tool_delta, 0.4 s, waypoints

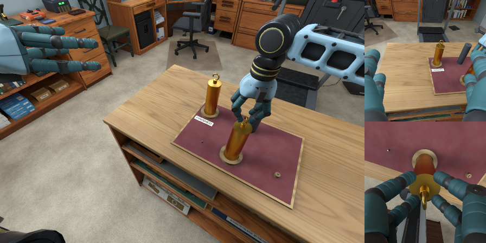R 190 348 341, 0 100 0, 98 0 -20, 21, tips 19 -19 132, 19 18 131, -19 17 131, -19 -16 131. L -210 141 320, 62 29 73, 77 -7 -63, 112, tips 19 66 131, 19 -66 131, -19 -66 131, -19 66 131. Camera 562, 0 74 67, 100 0 0

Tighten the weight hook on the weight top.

R491484501500501386509t500496500i500506500m500506500r500493500 L500500500500500500500
